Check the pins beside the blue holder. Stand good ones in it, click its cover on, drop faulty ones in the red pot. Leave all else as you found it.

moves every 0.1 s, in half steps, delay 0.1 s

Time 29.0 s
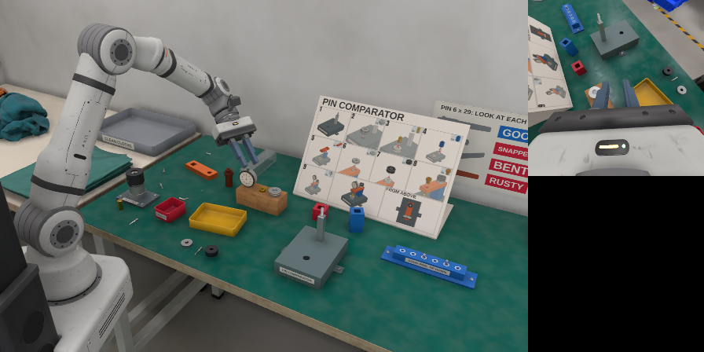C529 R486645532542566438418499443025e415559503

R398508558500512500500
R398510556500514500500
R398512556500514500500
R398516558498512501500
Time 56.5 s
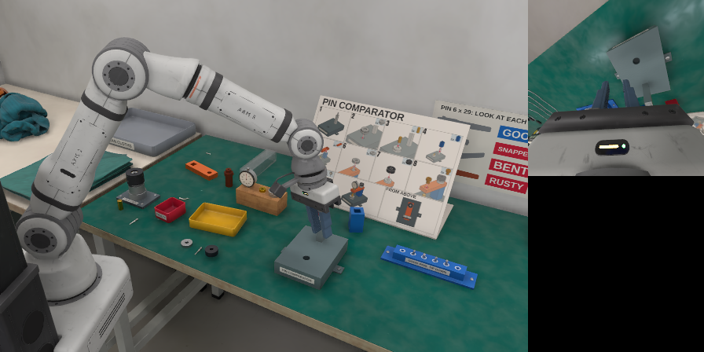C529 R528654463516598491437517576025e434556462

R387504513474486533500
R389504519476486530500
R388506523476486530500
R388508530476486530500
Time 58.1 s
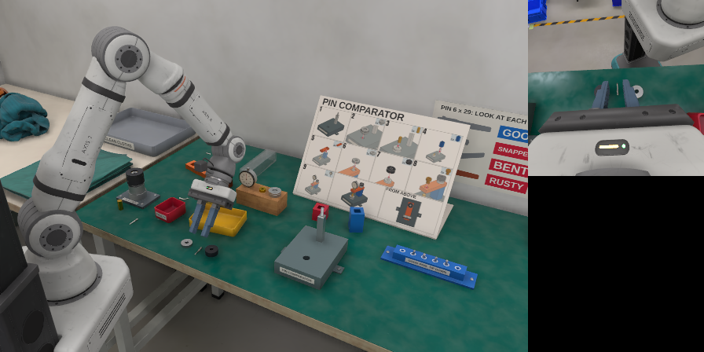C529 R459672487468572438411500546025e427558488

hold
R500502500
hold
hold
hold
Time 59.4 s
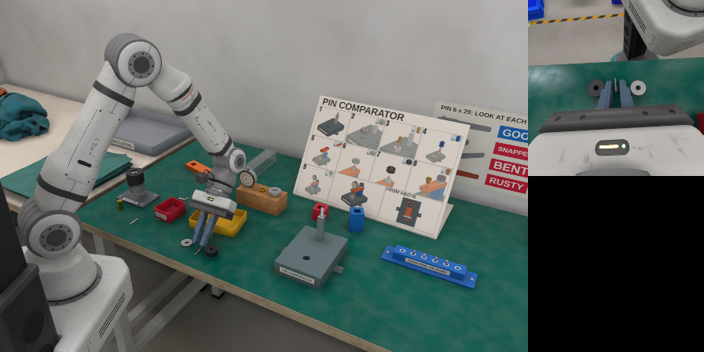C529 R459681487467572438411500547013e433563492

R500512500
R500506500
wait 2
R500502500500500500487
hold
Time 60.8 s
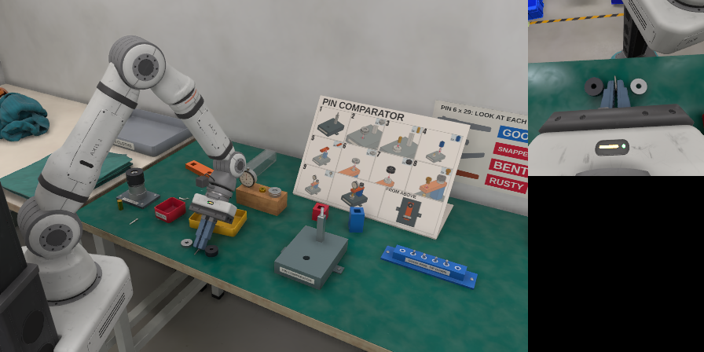C529 R458682487467571438412500547005e434563493

R503468497501498498500
R508448493503500497500
R519438486507500496500
R542438475513502494500
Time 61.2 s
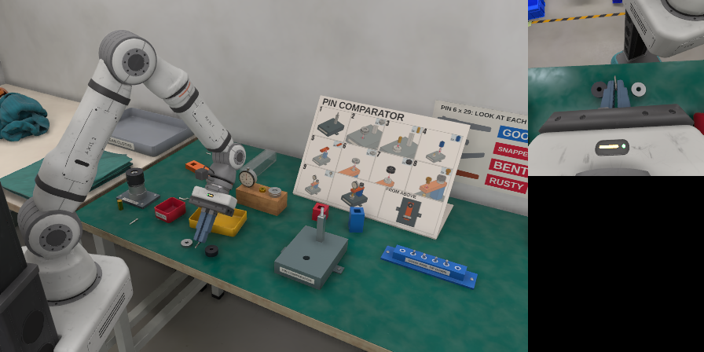C529 R461673486469574440411500546005e428558488

R561442461518502490500
R580452455523502487500
R589460454526500484500
R595468455528500483500
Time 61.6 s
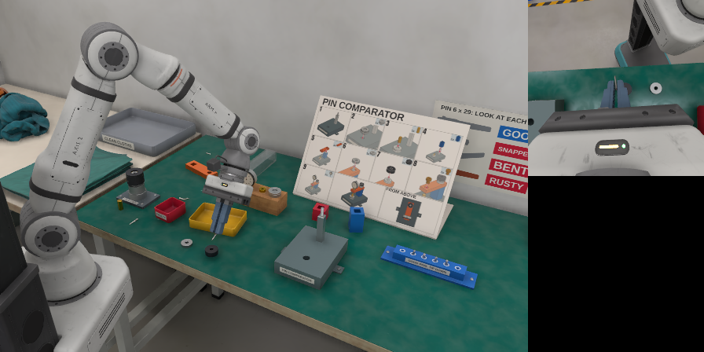C529 R476663477475585454412500548005e425553476

R598474458530500483500
R602480463530502483500
R605484468532502482500
R608488471532500482500
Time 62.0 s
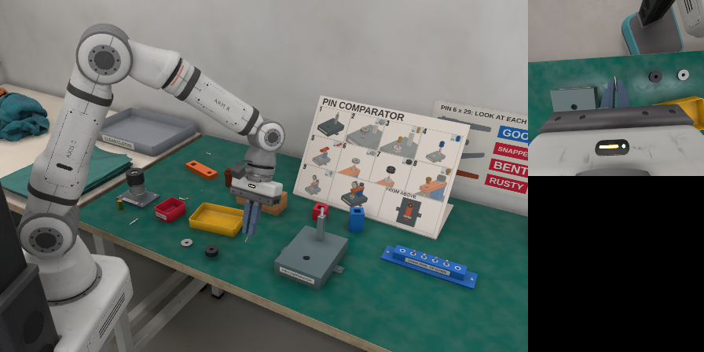C529 R497658469485596475413499549005e428553468

R610490475534500481500
R610490483534502481500
R612492489534502481500
R613494495534502481500
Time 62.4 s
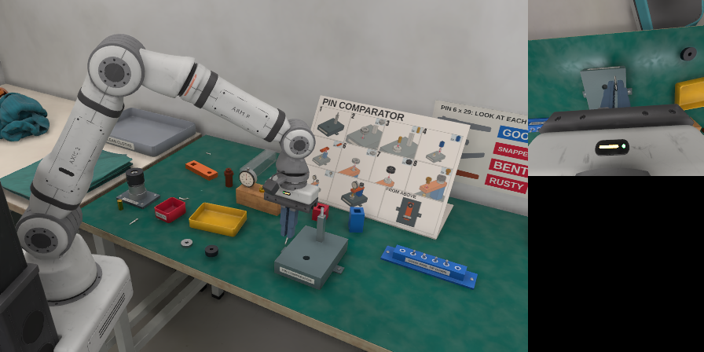C529 R520656465497600499413498549005e437558461

R615496499534502481500
R615496507534502481500
R615498513533502479500
R615502520534502481500
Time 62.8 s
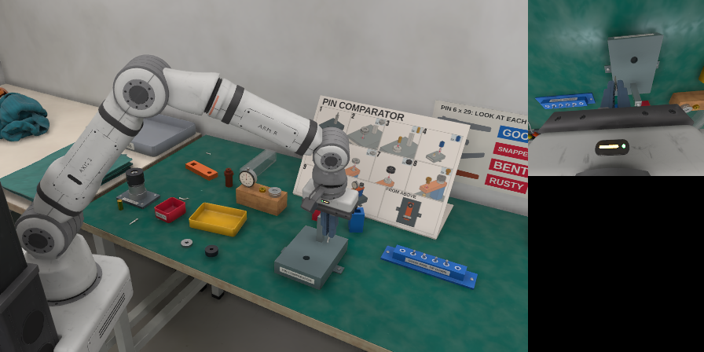C529 R544655466510597522413498550005e449567456

R614506524536502481500
R613512528536502481500
R610516533534502481500
R605524537531502484500
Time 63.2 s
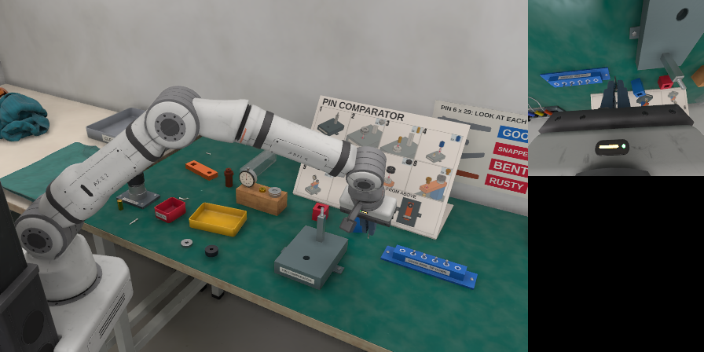C529 R567656471522587544414497550005e463583452

R598534539529502485500
R579544535525502486500
R559550528518502490500
R533544519511502495500
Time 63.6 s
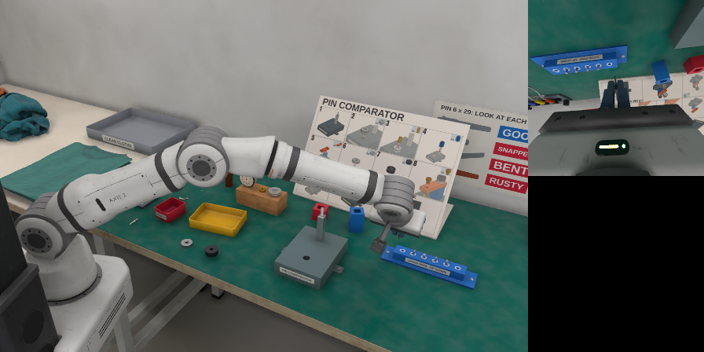C529 R584664477530576558414496551005e475602450

R514536512
R504522507
R503514503502500499500
hold
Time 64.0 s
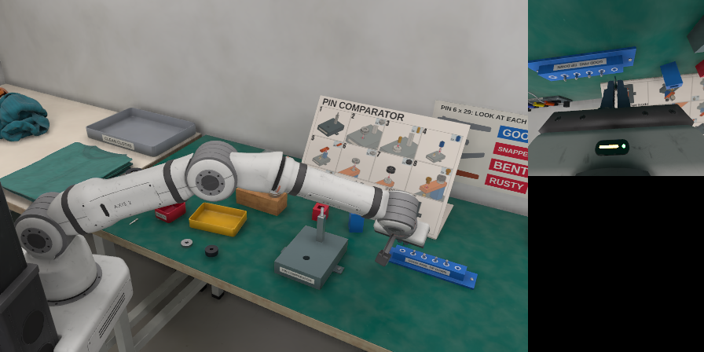C529 R586670478531574559414496551005e477606450

hold
hold
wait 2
R498504501
R499508502
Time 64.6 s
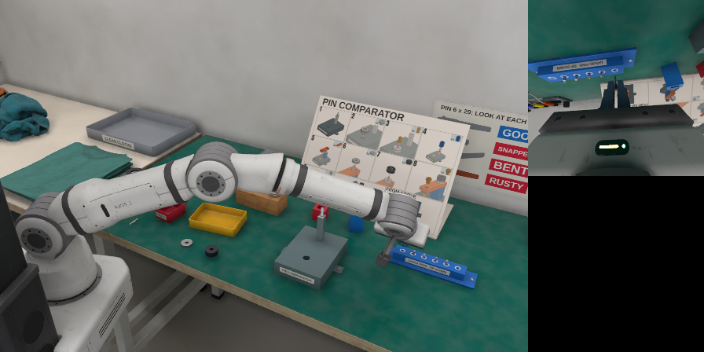C529 R586670478531574560414495551005e477606450

R501510502
R500510500
R500510500
R500510500
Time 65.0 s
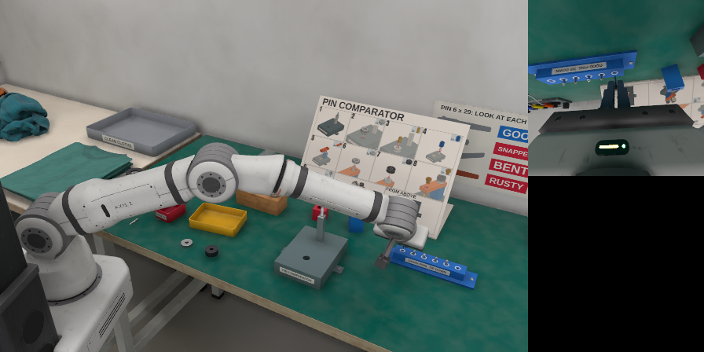C529 R586672478531574560414495551005e477607450

R500512500
R500512500
R500512500
R500510500
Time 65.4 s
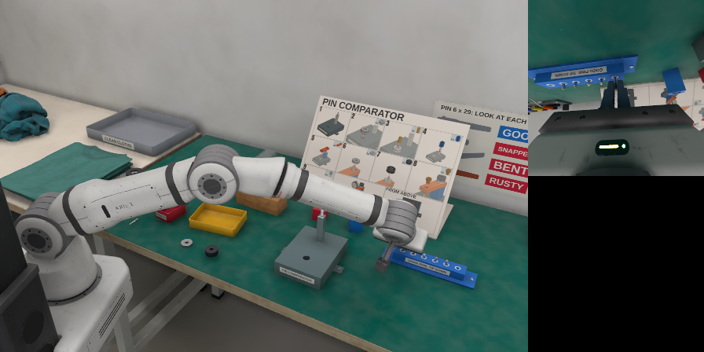C529 R586674479531574560414495551005e477608450

R500508500
R500506500
hold
hold
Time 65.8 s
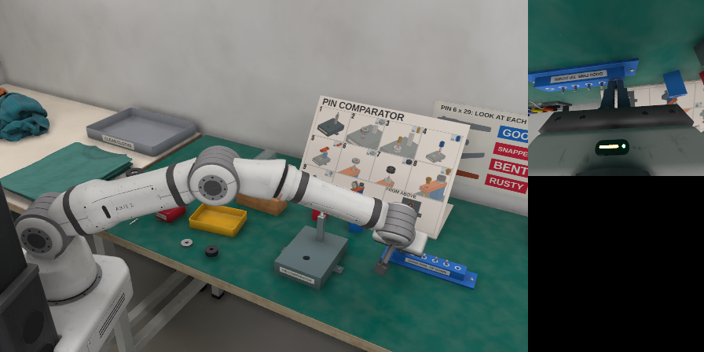C529 R586676479531574560414495551005e477608450

hold
R500498500500500500510
R500500500500500500508
hold
hold
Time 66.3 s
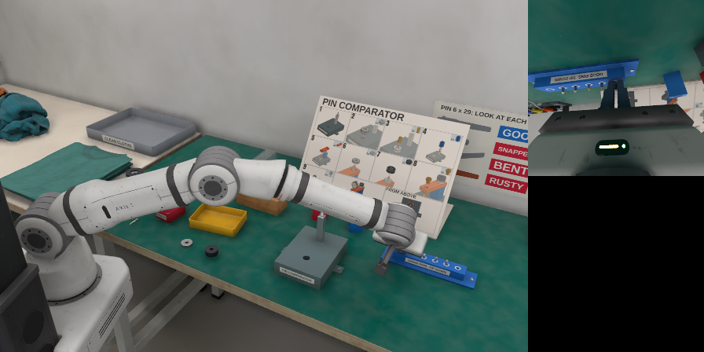C529 R586676479531574560414495551013e477608450

hold
hold
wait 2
R500482500500500500519
R498464501
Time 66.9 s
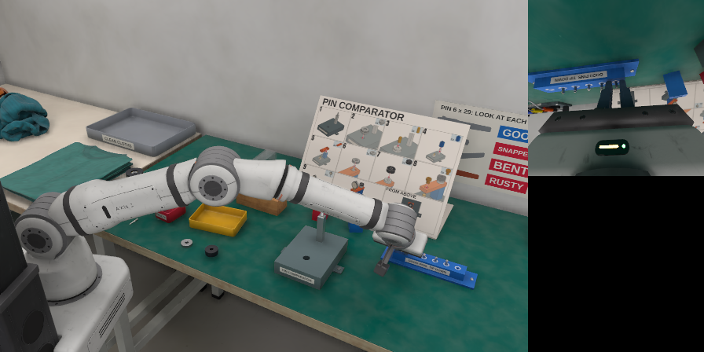C529 R586675479531574560414495551013e477608450

R495444506498500501500
R488436516497500503500
R474432537493502506500
R457440557488504510500
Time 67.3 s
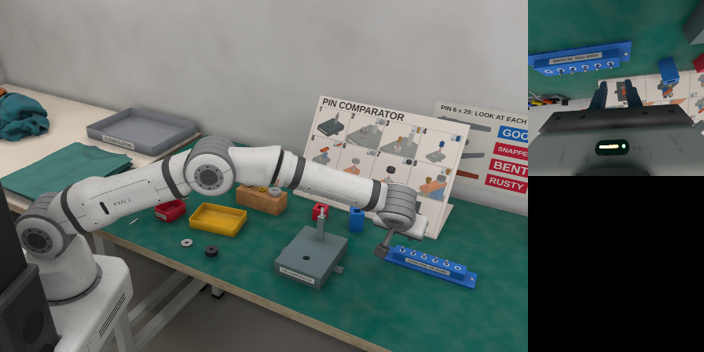C529 R583663482530576558414495552032e474600453

R442456572483504513500
R431472577481504514500
R423486578482504516500
R416492575480504517500
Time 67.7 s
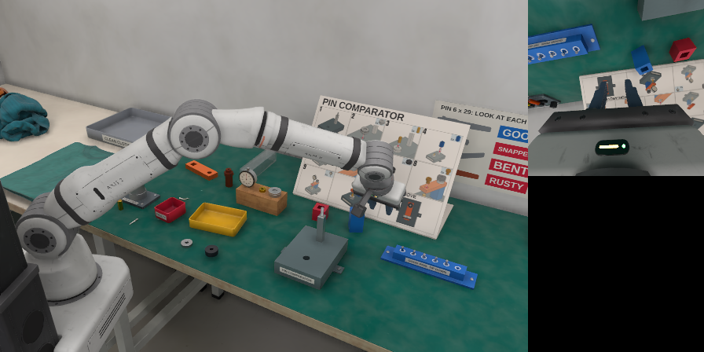C529 R569656498524585547417493555032e465584464

R415500570480504517500
R409502565480504517500
R405504558482504516500
R402506555482504516500
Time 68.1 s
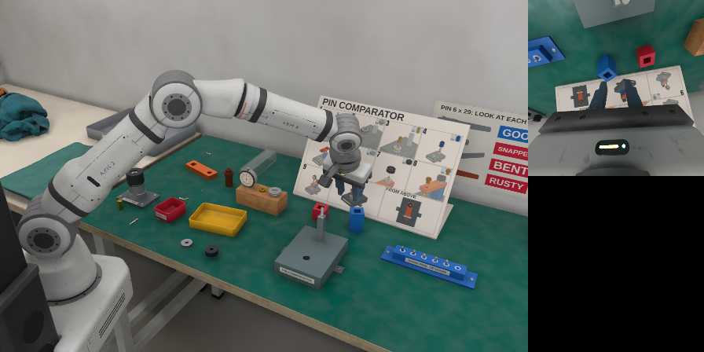C529 R551656511515593533419492559032e454573473

R399506552482504516500
R397506546482502516500
R395504540482502516500
R392504537482504516500
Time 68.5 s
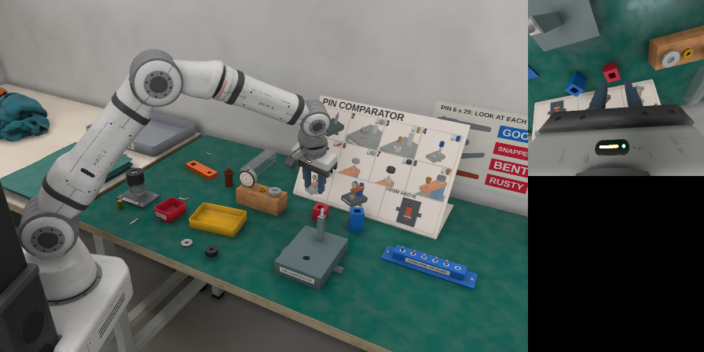C529 R529657521506598520422492562032e444566480

R391504533482504516500
R389504527482504516500
R387502522480504517500
R387500520482504516500
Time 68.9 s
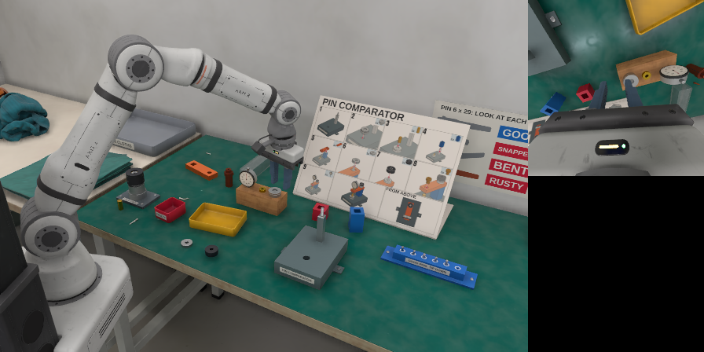C529 R506658527496600507425492565032e433560484

R386498516482504516500
R386498511482504516500
R385498508482504518500
R385496506482504518500
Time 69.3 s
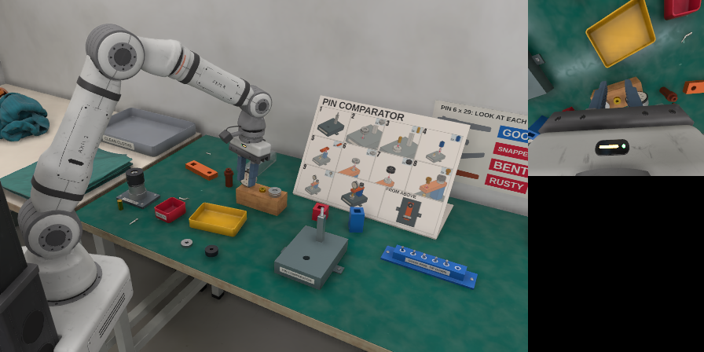C529 R482658529485599494428493569032e423555486

R384496502482504516500
R382496498482504516500
R383498494484504515500
R384498491484506517500
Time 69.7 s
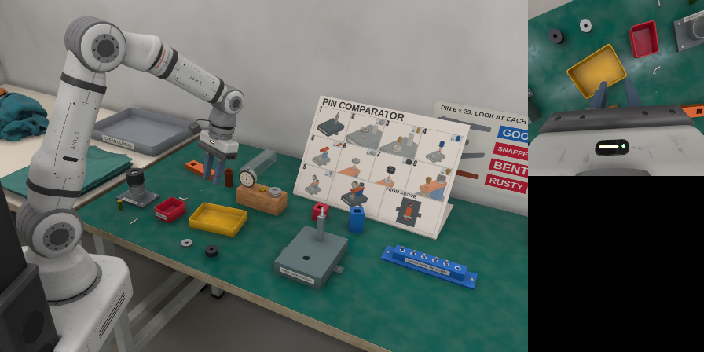C529 R458657529475595482430495571032e414551486

R383500487482506518500
R385502485482504516500
R386506482482504516500
R387512480482504518500
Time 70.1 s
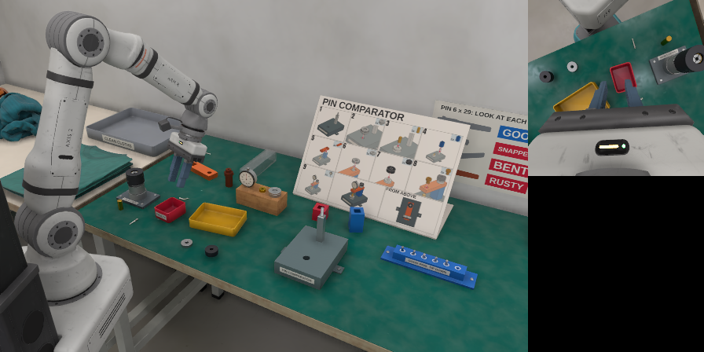C529 R433658525465589470433498574032e406549485

R393524478484504517500
R401534478484504515500
R421544482487504512500
R447552489492504509500
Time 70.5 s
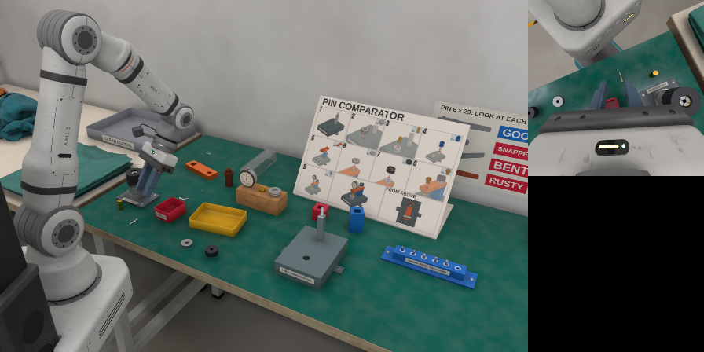C529 R413664521456581461435500576032e404550489

R471548494495502506500
R488536495
R496522499501500502500
R498512501
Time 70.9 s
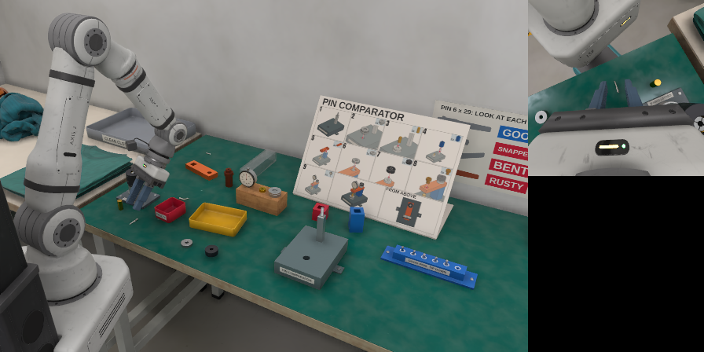C529 R409672519453579460435500576032e406552494

hold
hold
R500500500
hold
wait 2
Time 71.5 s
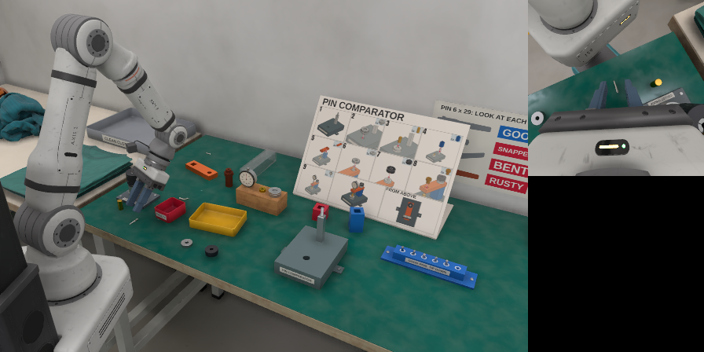C529 R409673520453579460436500576032e407552495

R500512500500504500488
R500526500500506500500
R500536500500508500500
R501536502500506500500
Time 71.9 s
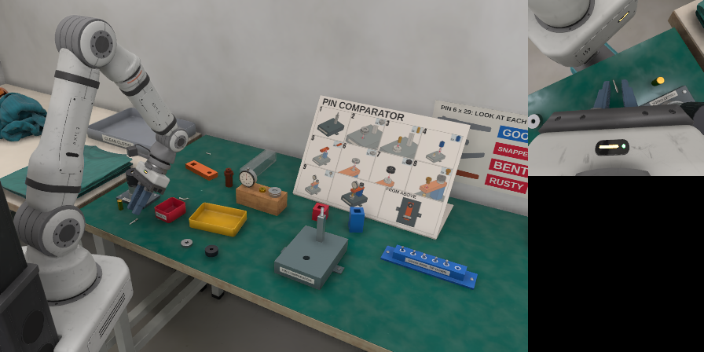C529 R409678520452579462438500579020e409554497

R501530502500504500500
R500522500
R500514500
hold
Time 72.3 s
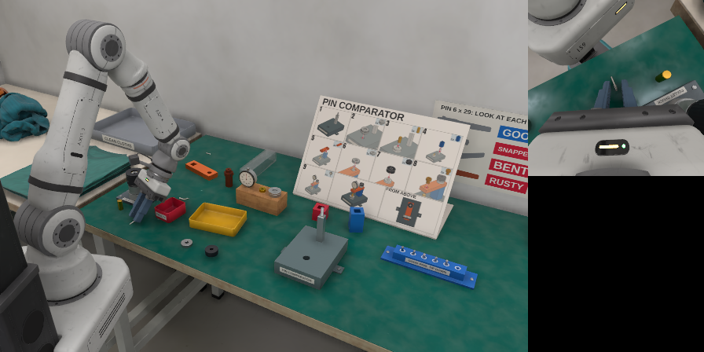C529 R409682520451579463440500580020e412556501

R500504500
hold
hold
R500502500500500500480
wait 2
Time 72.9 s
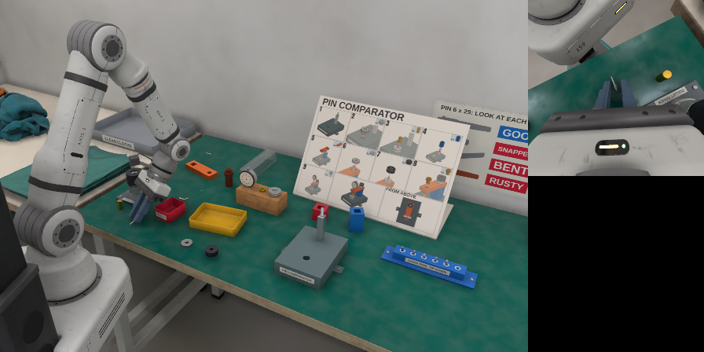C529 R409682520450578463440500580010e412557501

hold
hold
hold
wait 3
R498484501
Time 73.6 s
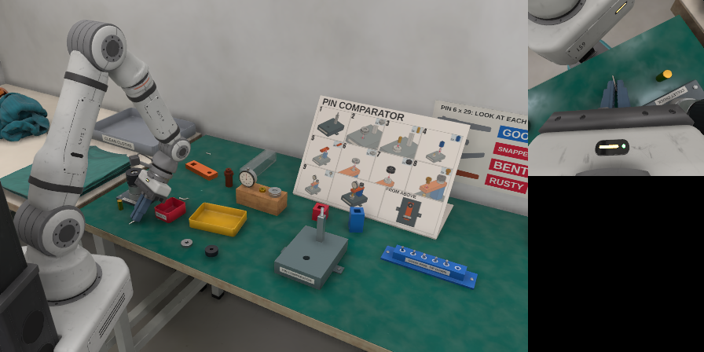C529 R409682520450578463440500580005e412557501

R501466498501500498500
R514450490501502496500
R529442479502504493500
R553444467503508489500
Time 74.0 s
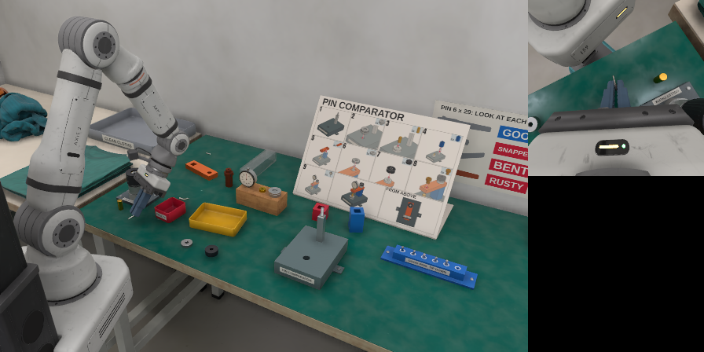C529 R410676519452579463440501580005e409553496

R570450454503510482500
R584460447504512480500
R591468443504512478500
R598474443503514476500
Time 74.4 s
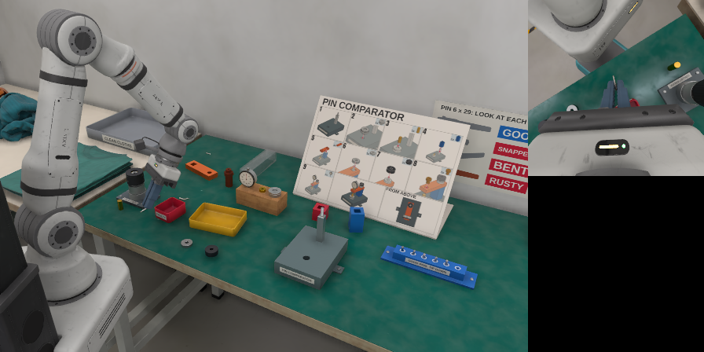C529 R426665509459586470448504585005e404547478

R600478445503514476500
R603482446505514475500
R603484448505512475500
R606486449505514474500
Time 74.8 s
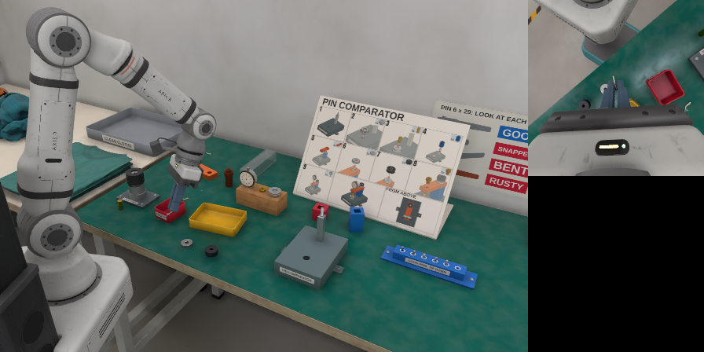C529 R447661498471593478458509590005e404546471

R607488453505514474500
R609490452505514475500
R609492454505514475500
R612492456505514474500
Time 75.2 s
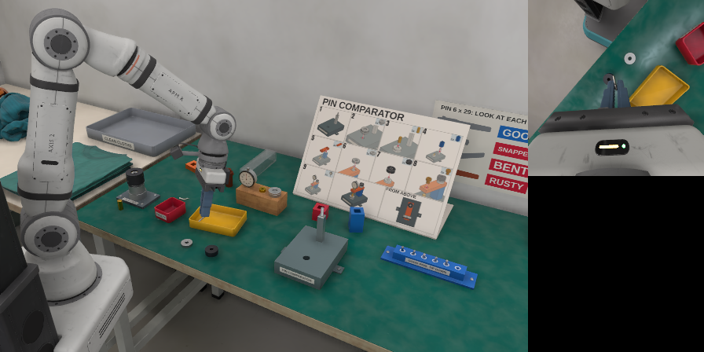C529 R469658488485598484469511595005e408546468

R611494460505514474500
R614494461505514474500
R614494463506516473500
R615494465506516473500
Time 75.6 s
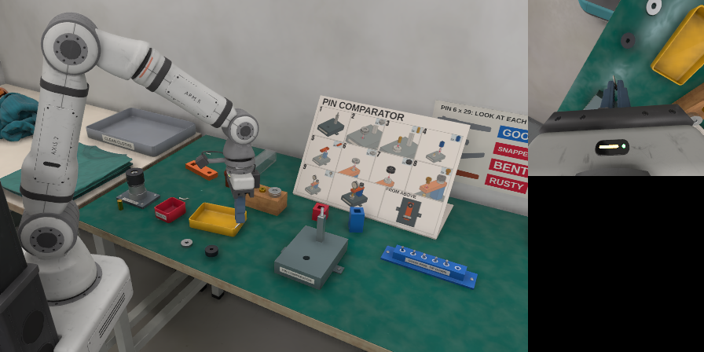C529 R492657479502599488482512598005e416548466

R615496467506514473500
R619496470505514474500
R617496473505516474500
R618498475506516473500
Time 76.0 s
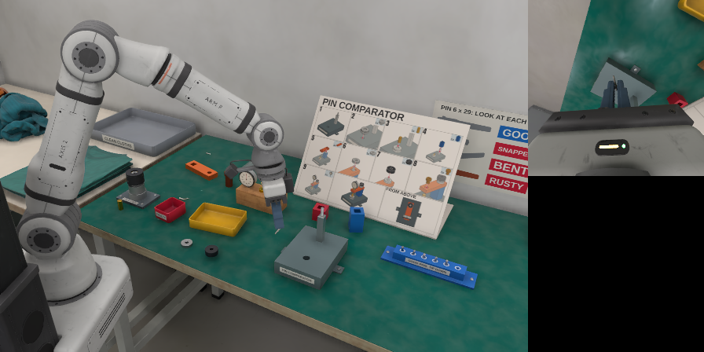C529 R516655473518598491495510599005e426552465

R618498477506514473500
R621498478507514475500
R619500481507514475500
R620502483506514473500
